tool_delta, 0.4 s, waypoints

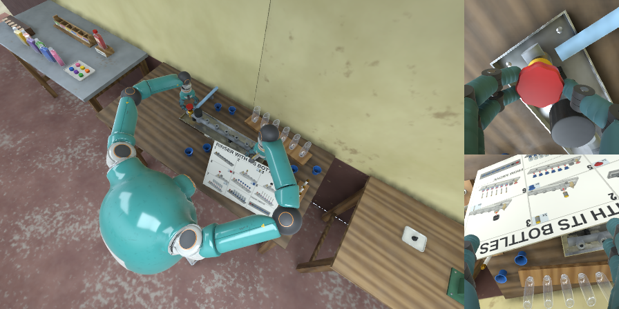R 151 906 457, 0 100 0, -70 0 71, 126, tips 0 -75 146, 12 74 147, -12 74 147. L -241 1115 962, -2 100 2, 95 1 32, 39, tips 0 28 144, 12 -28 146, -12 -28 146. Base. Camera 1219, 2 88 48, 100 -3 0

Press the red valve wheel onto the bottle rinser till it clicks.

R499501500500500500500 L499498515501500500485t500461481i500531489m500532488 B500500500
